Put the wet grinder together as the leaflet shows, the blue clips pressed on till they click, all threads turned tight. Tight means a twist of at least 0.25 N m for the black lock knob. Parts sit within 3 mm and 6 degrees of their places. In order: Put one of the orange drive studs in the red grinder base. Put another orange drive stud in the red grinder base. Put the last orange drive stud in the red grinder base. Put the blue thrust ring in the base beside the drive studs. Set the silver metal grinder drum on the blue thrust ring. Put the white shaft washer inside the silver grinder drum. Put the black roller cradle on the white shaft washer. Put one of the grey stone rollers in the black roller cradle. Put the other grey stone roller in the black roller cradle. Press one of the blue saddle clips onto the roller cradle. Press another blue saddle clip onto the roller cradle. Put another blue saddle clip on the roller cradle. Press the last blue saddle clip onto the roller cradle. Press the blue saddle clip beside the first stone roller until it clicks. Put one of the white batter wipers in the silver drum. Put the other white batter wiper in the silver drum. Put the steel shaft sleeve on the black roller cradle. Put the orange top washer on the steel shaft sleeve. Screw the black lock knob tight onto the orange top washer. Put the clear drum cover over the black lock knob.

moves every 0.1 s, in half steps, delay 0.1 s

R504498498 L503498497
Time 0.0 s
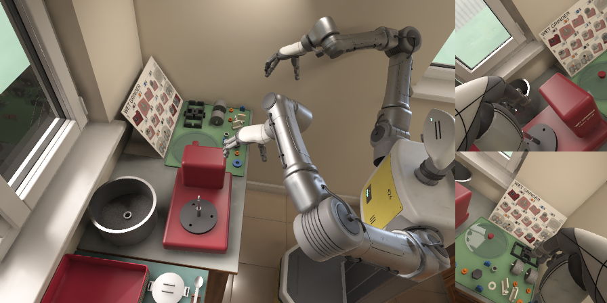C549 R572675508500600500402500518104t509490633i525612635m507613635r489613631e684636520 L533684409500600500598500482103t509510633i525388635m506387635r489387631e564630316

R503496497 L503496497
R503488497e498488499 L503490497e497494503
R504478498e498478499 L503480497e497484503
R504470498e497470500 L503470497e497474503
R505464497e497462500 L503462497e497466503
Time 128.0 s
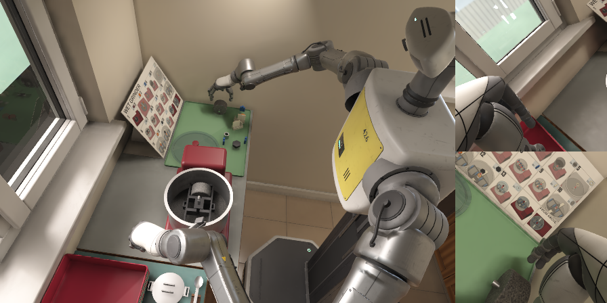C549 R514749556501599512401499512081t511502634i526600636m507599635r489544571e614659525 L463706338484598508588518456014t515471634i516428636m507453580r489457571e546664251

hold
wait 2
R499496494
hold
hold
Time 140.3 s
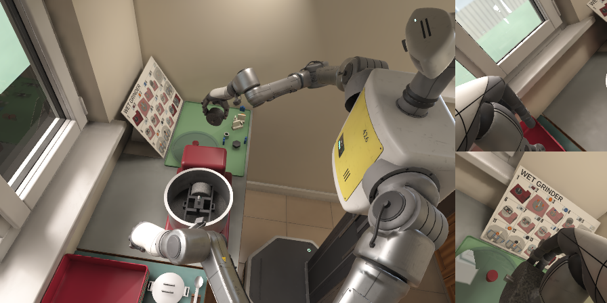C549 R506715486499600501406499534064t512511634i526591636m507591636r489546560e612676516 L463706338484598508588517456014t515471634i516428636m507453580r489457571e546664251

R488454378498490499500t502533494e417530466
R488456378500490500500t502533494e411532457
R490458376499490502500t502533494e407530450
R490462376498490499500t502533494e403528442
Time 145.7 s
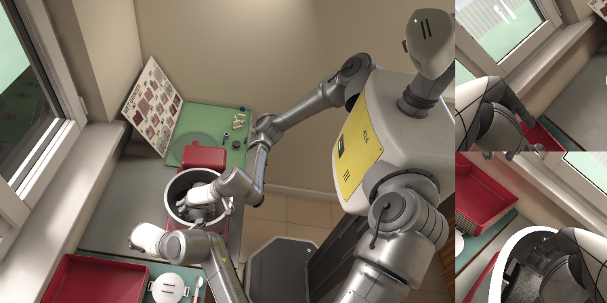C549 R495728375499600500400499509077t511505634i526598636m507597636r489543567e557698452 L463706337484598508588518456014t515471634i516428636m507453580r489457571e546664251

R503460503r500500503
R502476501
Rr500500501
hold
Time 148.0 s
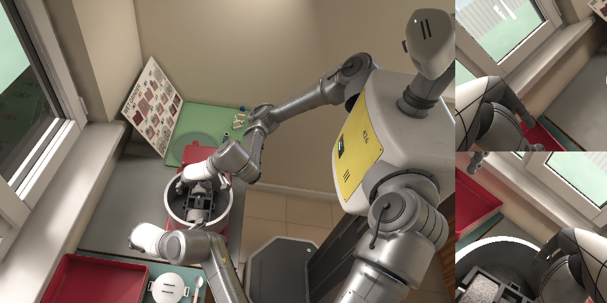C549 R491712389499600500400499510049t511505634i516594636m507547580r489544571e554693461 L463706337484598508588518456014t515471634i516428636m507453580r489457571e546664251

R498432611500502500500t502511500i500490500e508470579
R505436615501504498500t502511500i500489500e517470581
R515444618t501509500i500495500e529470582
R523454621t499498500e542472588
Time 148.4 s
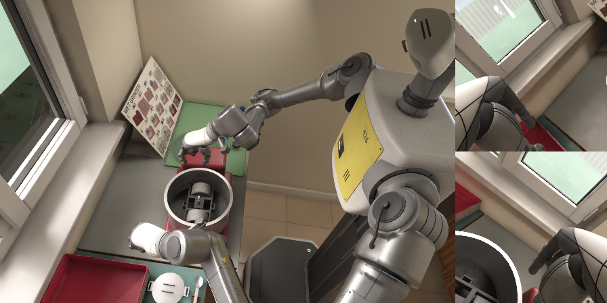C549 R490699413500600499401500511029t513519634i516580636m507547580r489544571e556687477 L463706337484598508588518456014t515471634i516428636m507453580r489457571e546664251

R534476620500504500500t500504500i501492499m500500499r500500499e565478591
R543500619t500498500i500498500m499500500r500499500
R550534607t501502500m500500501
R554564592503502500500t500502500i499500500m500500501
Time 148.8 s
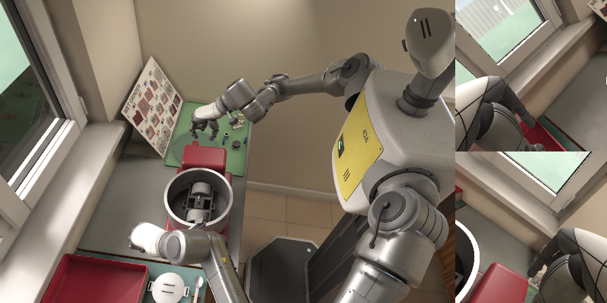C549 R497696438499600499401500513026t514520634i517576635m507547580r489543571e570682497 L463706338484598508588518456014t515471634i516428636m507453580r489457571e546664251

R553590571t501513498i501488497m500500498r500501498
R548606552500504500500t500501500i500501500m499500500r500501500
R544618535t500499501i500503501m500500501
R542622524i499507501r500500501e585526494
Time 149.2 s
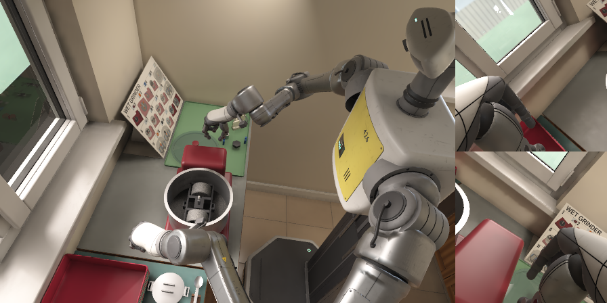C549 R507715452500600499401500515019t514525633i517574635m506547579r489544571e594685506 L463706338484598508588518456014t515471634i516428636m507453580r489457571e546664251

R539622516502502501500e571526485
R535622510502504501500e561530475
R532616505
R527602501
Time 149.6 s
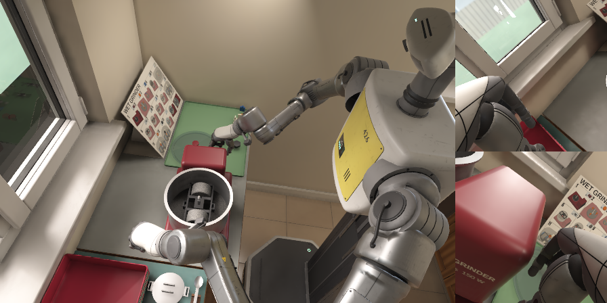C549 R515741455500600500401500517023t514523635i516578635m507547580r489544571e611690504 L463706338484598508588518456014t515471634i516428636m507453580r489457571e546664251

R518582499
R511560499
R507534498
hold
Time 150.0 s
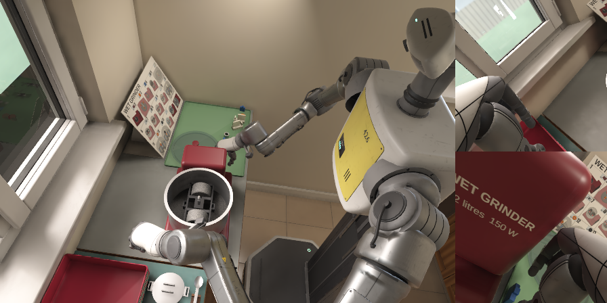C549 R518758455500600500401500517023t514523635i516578635m507547580r489544571e618695498 L463706338484598508588518456014t515471634i516428636m507453580r489457571e546664251

hold
hold
R502498501
hold
R499500502
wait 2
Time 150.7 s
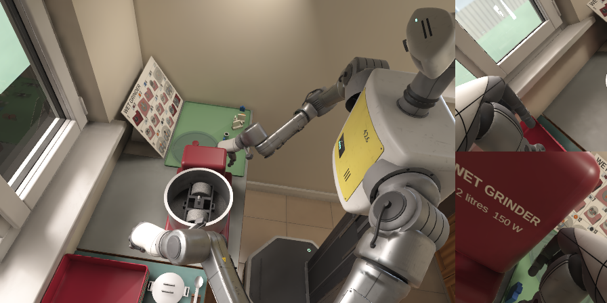C549 R518758455499600500401499517023t514523635i516578635m507547580r489544571e618696497 L463706338484598508588518456014t515471634i516428636m507453580r489457571e546664251

hold
R501512496
R501528493500498500500
R502534494e492508491
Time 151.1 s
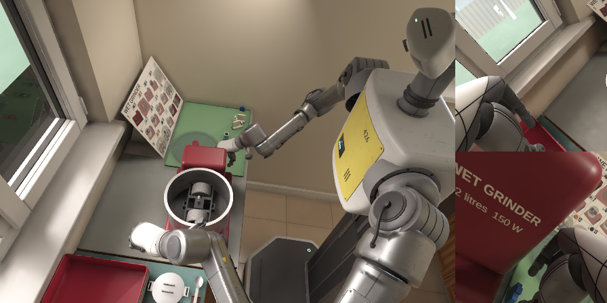C549 R518759455499600500401499517023t514523635i516578635m507547580r489544571e618697497 L463706338484598508588518456014t515471634i516428636m507453580r489457571e546664251

R501528496
R500514500
hold
hold
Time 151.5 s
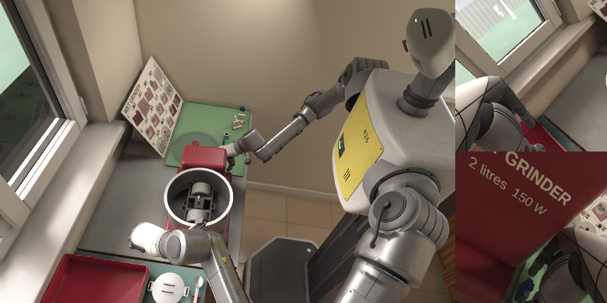C549 R517765454500600500401500516023t514523635i516578635m507547580r489544571e618698495 L463706338484598508588518456014t515471634i516428636m507453580r489457571e546664251

R503498500
hold
hold
Rt501506500i500497500 L505496504505498497500t499504500i500497500
Rt502510500i500494500 L508494506511496493500t499507500i500493500
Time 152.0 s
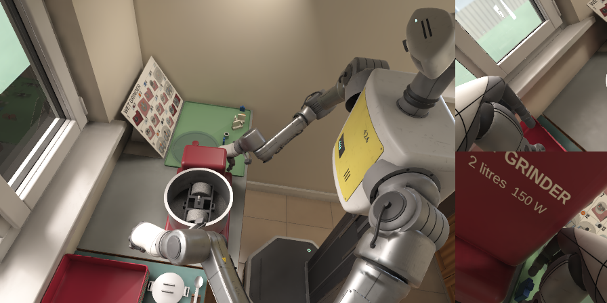C549 R518765454500600500401500516023t514523635i516578635m507547580r489544571e618698495 L463706338485598508588518456014t515471634i516428636m507453580r489457571e546664251

Rt501507499i500491500 L509492508515494491500
Rt501505500i501490500 L509492508519494489500
Rt500500499i500499500 L509492508523492485500
Rt501508498i501496498m500500499r500500499 L509494508527492483500
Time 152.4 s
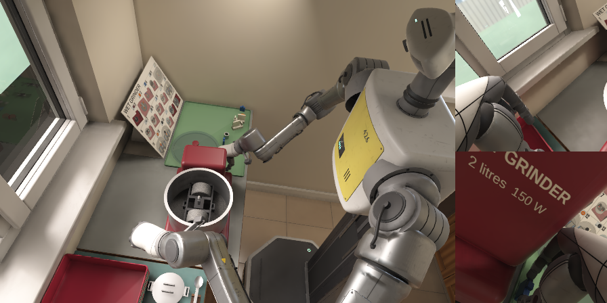C549 R518765454500600500401499516013t515530635i517571636m507547580r489544571e618698495 L465705340491598519591516462024t514477634i516421636m507453580r489457571e547664250

R502488501t501515496i501490497m500500496r500500497 L511492509529490483500
R502472501t502518495i502485495 L511494509529490483500
R503444500t501516495m500500496r500500497 L511492509531490481500
R501418498498500499500t501516495i502483495m500500497r500500497 L512494507531488481500
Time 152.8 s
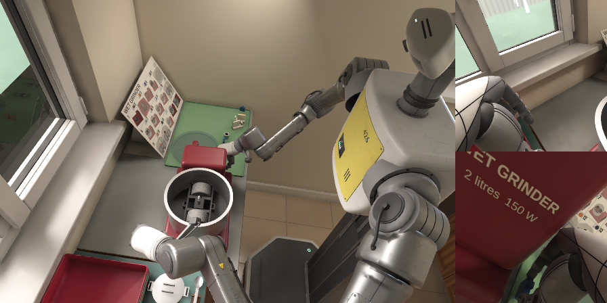C549 R518761454500600500401500516010t516533634i516571635m507547577r489544568e618697496 L467703342502592539595510471024t514477634i516421636m507453580r489457571e550665249

R500394497496502499500t501516495m500500497r500500497e480470535 L512494507531488481500
R498380496493502499500t501516496m500500497r500500497e473464540 L512494507531490481500
R498372493488502498500t501516496m500500497r500501497e467464538 L512494507531490481500
R496372489485502496500t501516495m500500497r500501497e462464534 L512496507528490481500
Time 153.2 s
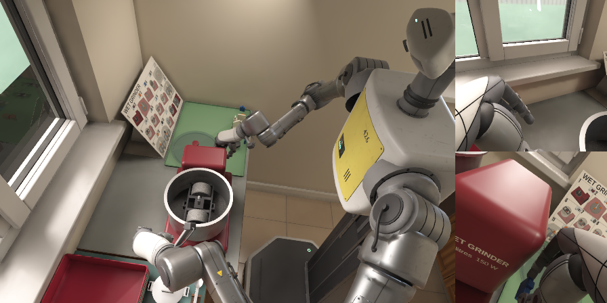C549 R517739454499600497402500517011t516532634i516571635m507547573r489544564e615692502 L469702345510580559598502481024t514477634i516421636m507453580r489457571e553667248

R493372484481504495500t501516495i503484496m500500497r500501497e453466529 L514496508529490480500
R488372480477506497500t501516495m500501497e447468524 L512494510531490481500
R486374473473506496500t501516495r500501498e442472518 L514498508531488481500
R482378465470506496500t501516495i502484495m500501498r500502499e436476510 L514496508529488483500
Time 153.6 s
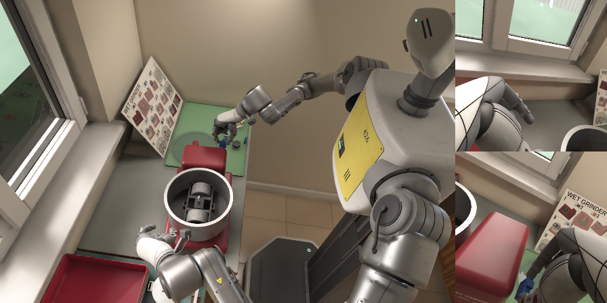C549 R515713449501598482402505520011t516533634i517571635m507548569r489545561e607685509 L472701348515564576599491487024t514477634i516421636m507453580r489457571e557670247

R477384456465508495500t501516495e428482501 L514496508531490481500
R471392446461510494500t501516495 L512496510531490481500
R466406434458510495500t501516495 L512498510531490481500
R460420422455510495500t501516495 L514498511529490483500
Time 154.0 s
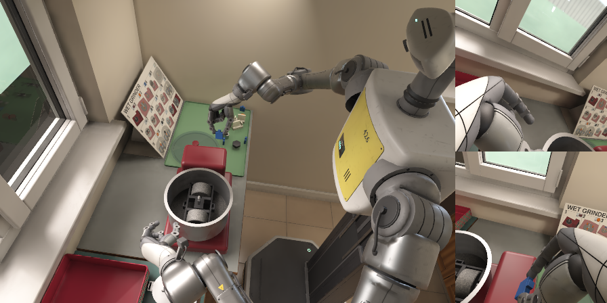C549 R510689438503590457404514524011t516533634i517571635m507548567r489547560e593681509 L474699350516543589598480492024t514477634i516421636m507453580r489457571e561674248

R455440410453510495500t501516495 L514496511531488481500
R451460401450512495500t501516495 L516498513531488481500
R451486399448512494500t501516495 L514498514531490481500
R451504399445512494500t501516495 L513498516531490481500
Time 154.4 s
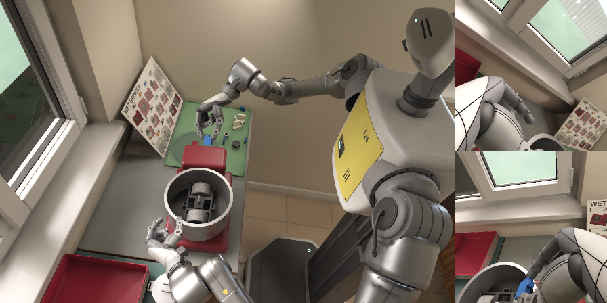C549 R499677418502570429407527524011t516532634i517571635m507548567r489547560e578687497 L477698353513520597595468494024t514477634i516421636m507453580r489457571e566680250

R454522404445514494500t501516495 L511498514529490483500e517524514
R458534409445514494500t501516495 L513498516528490481500
R461544415445514494500t501516495 L512496517528490481500
R464552420447514496500t501516495 L511498519527490483500
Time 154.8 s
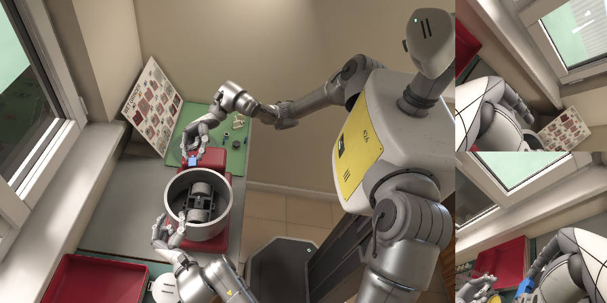C549 R489681397498538407410541518011t516532634i517571635m507548567r489547560e578701476 L478697356507498600590457493024t514477634i516421636m507453580r489457571e571685253

R468558425451514497500t501516495 L508496522523492488500
R470558432457514496500t501516495e537534419 L506496525518494491500
R477550446470510496500t501516495e518516458 L504494527509498495500
R485540462483506499500t501516495e504504488 L503494528
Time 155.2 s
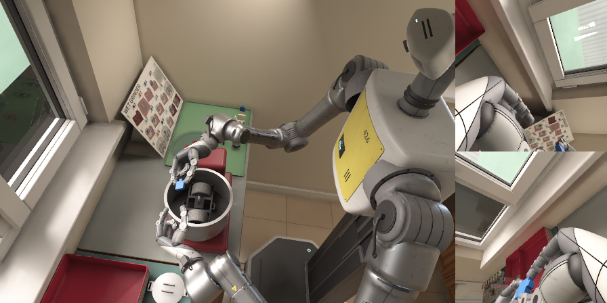C549 R482690380491505401414549510011t516532634i517571635m507548567r489547560e586711457 L479696360501482598586450490024t514477634i516421636m507453580r489457571e575692258

R492524481492504501500t501516495e500500497 L502494520
Rt501516495 L502496510500498500500
Rt501516495
Rt501516495
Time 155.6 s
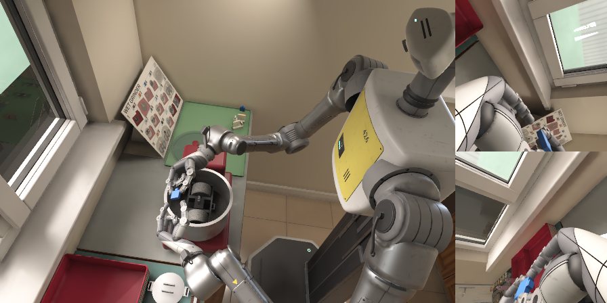C549 R480694377489500401414550509011t516532634i517571635m507548567r489547560e586711455 L479696363500482598586450491024t514477634i516421636m507453580r489457571e576695262

Rt501516495
Rt501516495
Rt501516495
Rt501516495 L503500505
R503498503t501516495
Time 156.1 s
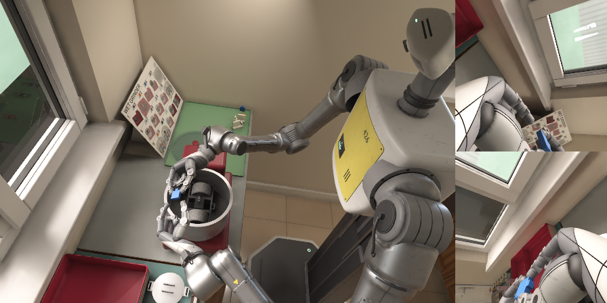C549 R480694377489500401414550510011t516532634i517571635m507548567r489547560e587712455 L479696363500482598586450491024t514477634i516421636m507453580r489457571e576696263

Rt501516495
Rt501516495
Rt501516495
Rt501516495 L504496508499500502500
Rt501516495i502484495 L505492519496496502500
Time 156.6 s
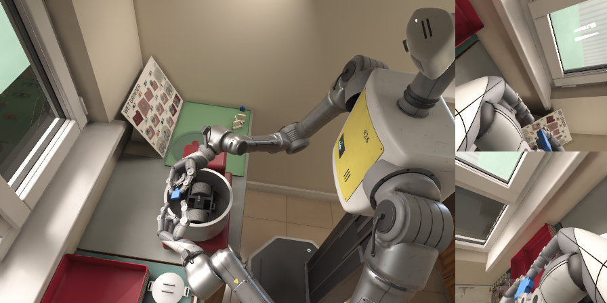C549 R480694377489500401414550510011t516532634i517571635m507548567r489547560e587712455 L479696364500482598586450491024t514477634i516421636m507453580r489457571e576696263

Rt501516495 L504490527
Rt501516495 L504492527
Rt501516495 L502494520
Rt501516495
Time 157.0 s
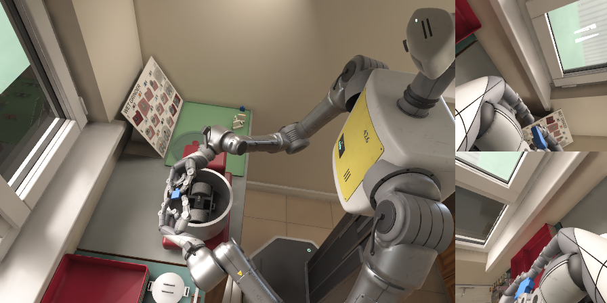C549 R480694377489500401414550510011t516532634i516571635m507548567r489547560e587712455 L479695368498484599587450493024t514477634i516421636m507453580r489457571e577701269

Rt501516495
Rt501516495
Rt501516495 L503498503
Rt501516495 Lt501496500i500504500
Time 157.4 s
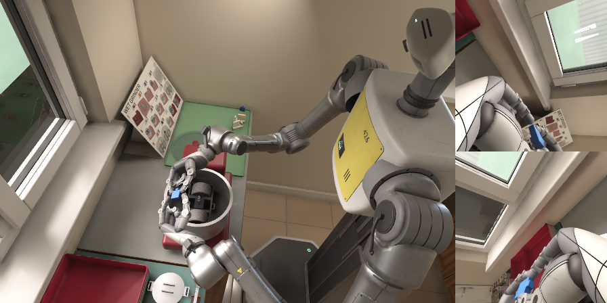C549 R480694377489500401414550510011t516532634i516571635m507548567r489547560e587712455 L479694369498483599587450493024t514477634i516421636m507453580r489457571e577701270

Rt501516495 Lt501493500i500508500
Rt501516495 Lt502490500i500510500
Rt501516495 Lt501491501i500506500
Rt501516495 Lt499502500i500506500
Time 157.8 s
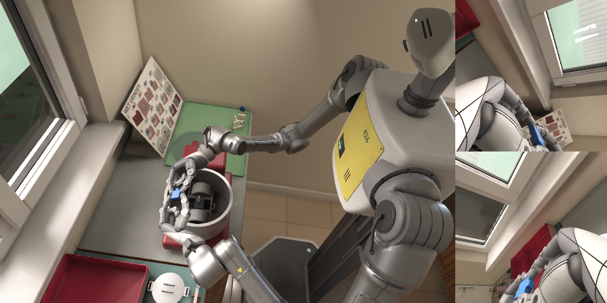C549 R480694377489500401414550510011t516532634i516571635m507548567r489547560e587712455 L479694369498483599587450493014t515471634i516428636m507453580r489457571e577701270

Rt501516495 Lt500495498i501508498m500500499r500500499
Rt501516496 Lt501487496i502515495m500500497r500500497
Rt501516495 Lt502480494i503519493m500500496
Rt501516495 Lt502481494r500500497
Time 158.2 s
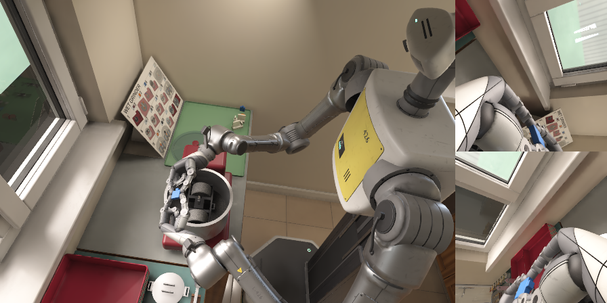C549 R480694377489500401414550510011t516532634i516571635m507548567r489547560e587712455 L479694369498483599587450493012t515470634i516431636m507453579r489457570e577701270

Rt501516495 Lt502479494i503519494m500500497r500500497
Rt501516496 Lt501480494m500500497r500500497
Rt501516496 Lt501480494m500500497r500500497
Rt501516496 Lt501480494m500500497r500499497
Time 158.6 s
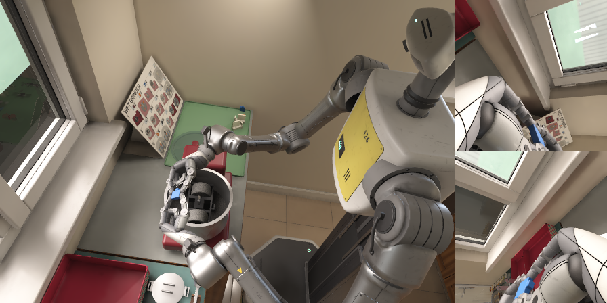C549 R480694377489500401414550510011t516532634i516571635m507548567r489547560e587712455 L479694369498483599587450493011t515470634i516431635m507453574r489456566e577701270

Rt501516495 Lt501480494m500500497r500499497
Rt501516495 Lt501480494m500500497r500499497
Rt501516495 Lt501480494m500500497r500499498
Rt501516495 L503496500t501480494m500499497r500499499
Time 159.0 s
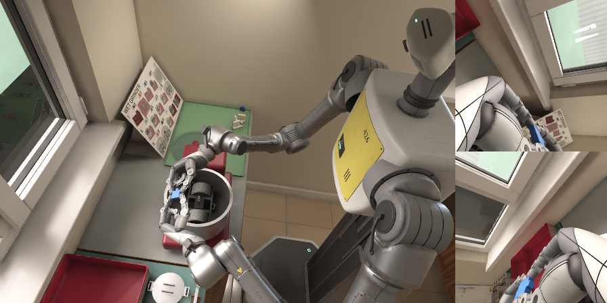C549 R480694377489500401414550510011t516532634i516571635m507548567r489547560e587712455 L479694369498483599587450493011t515470634i516431635m507453571r489455562e577701270

Rt501516495 Lt501480494r500498499
Rt501516495 Lt501480494
Rt500516495 Lt501480494
Rt500512497i502488497 Lt502477492i504523491
Rt500504499i501496499 Lt502471489i505529488
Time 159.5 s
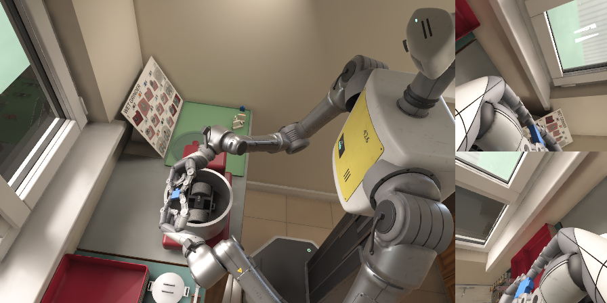C549 R480694377489500401414550510011t516532634i516571635m507548567r489547560e587712455 L479694369498484599587450493012t515469634i516431636m507452568r489453560e577701270

R502500504t500499500i500501500 Lt503470489i506530488
R503500513 Lt503470489i503530487
R506498525i499501500 L503498500t503471489
R510492552503500500500t500500499i500501500 L503500490t503470489
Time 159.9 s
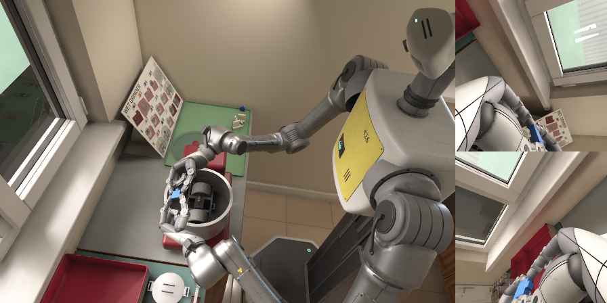C549 R480694377489500401414550510014t515530634i516572635m507548567r489547560e587711456 L479694369498484599587450493011t515469634i516431635m507452568r489453560e577701270

R514488575506498499500t499496500i500504500m500499503r500499503 L505504478496500502500t503470489
R524488601516496503500t499493500i500506500m500498507r500499505 L509508479488502506500t503470489
R532494616528492507500i500504500m500498508r500499506 L513510487475506508500t503470488
R537508623538488507500m500500507r500499506 L517512501466510511500t503470488
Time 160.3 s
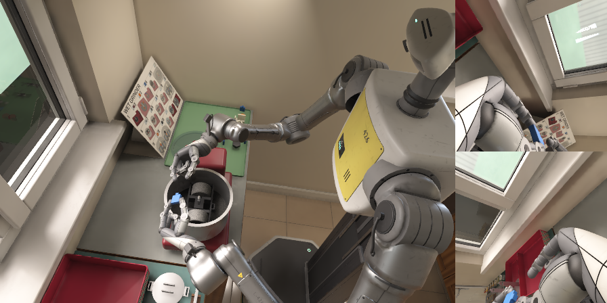C549 R482693392490506401414549512018t515527634i516576635m507547571r489546563e589708469 L480696365499487599587452495011t515469634i516431635m507452568r489453560e578699266

R540520622543486507500m499501506r500498505 L520512511460510514500t503470489
R541528621545486508500r500498504 L520512516457512514500t503470489
R542534616545486508500 L519510518457512514500t503470489
R541538615545486508500m500500501 L518510519457512514500t503470488
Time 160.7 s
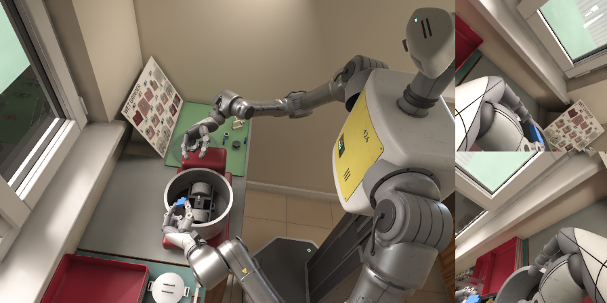C549 R490698418497534406410539517022t514524634i516578635m506547579r489544570e595696494 L484700367506515599591459501011t515469634i516431635m507452568r489453560e575697264

R540542612545486508500 L518512522457512514500t503470488
R540546609546486506500 L518512522456512516500t503470489e455488508
R540548607546486506500 L518512522456512516500t503470489e453486511
R540552604546486506500 L517512524457512514500t503470489
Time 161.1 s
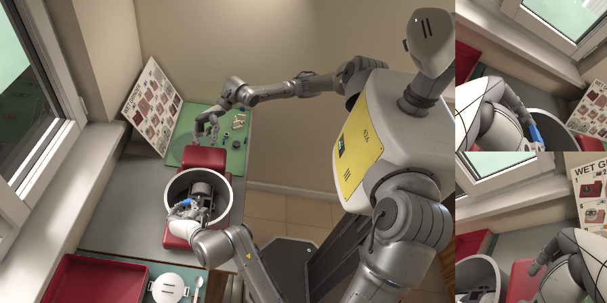C549 R499708442502562422406528519023t514524634i516578635m507547580r489543571e604683510 L487704371511545588595470504011t515469634i516431635m507452568r489453560e568695265

R541556602545486508500 L518512525457512514500t503470489
R540558600545488508500 L518512525457512514500t503470489
R540560600545488508500 L518514525456512513500t503470489
R539566595547486509500 L517516527456512513500t503470488
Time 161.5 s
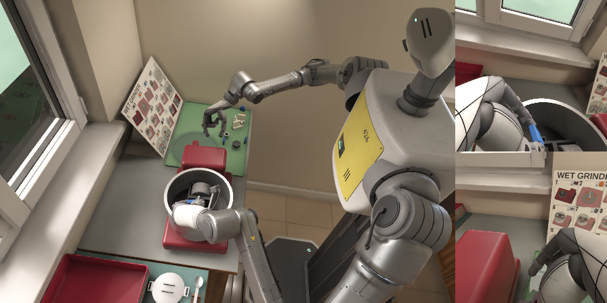C549 R507721465505584447403516518023t514524634i516578635m507547580r489543571e614673517 L491708375511572569598482504011t515469634i516431635m507452568r489453560e558693270

R538572593548486508500 L516516525456512516500t503470488
R538578587546488506500 L515518523457512514500t503470489
R536582580543488507500 L516520521459512513500t502470489e448486545
R531588564538490507500 L513522518463510511500t502470489
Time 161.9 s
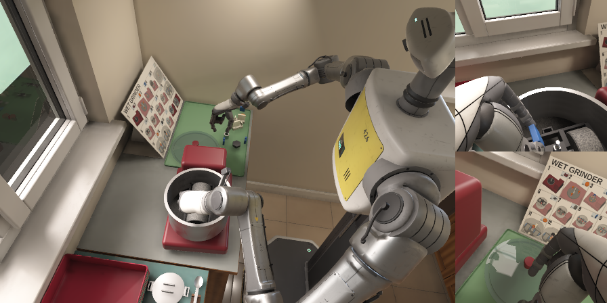C549 R515737487503597478401506511023t514524634i516578635m507547580r489543571e623671519 L493713379507590542600493500011t515469634i516431635m507452568r489453560e548692279

R524588547531492507500 L510526513468508510500t502470489
R514574527517496504500 L508532506481506508500t502470489
R507556508509498502500 L504532501t502470488
R503528497 L503522497498500499500t502470488
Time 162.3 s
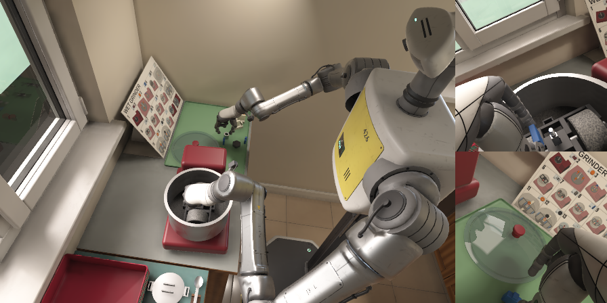C549 R519754499500600498400501506023t514524634i516578635m507547580r489543571e628678513 L495719382502598521600499495011t515469634i516431635m507452568r489453560e542691286

R501508496 Lt502470489
Lt502470489
Lt502470489
Lt502470489
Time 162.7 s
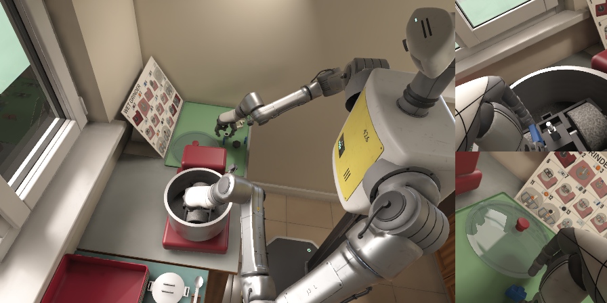C549 R520758499500600500400500505023t514524634i516578635m507547580r489543571e628681511 L495722382502598520600499495011t515469634i516431635m507452568r489453560e543692286

Lt502470489
R501496496 Lt502470489
R501494493 L501498496t502470488
Lt502470488
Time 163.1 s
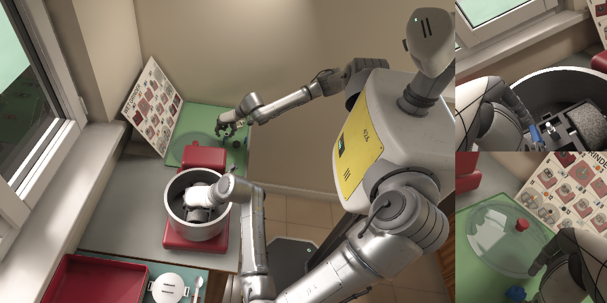C549 R519758499500600500400500506023t514524634i516578635m507547580r489543571e628681511 L495722382502598520600499495011t515469634i516431635m507452568r489453560e543692286

Lt502470489
Lt502470489
Lt502470489
Rt500502500i500498500 L503500497502500501500t502470489
Rt501504500i500496500 L502506494502502501500t502470489
Ri500496500 L502510494503502503500t502470489
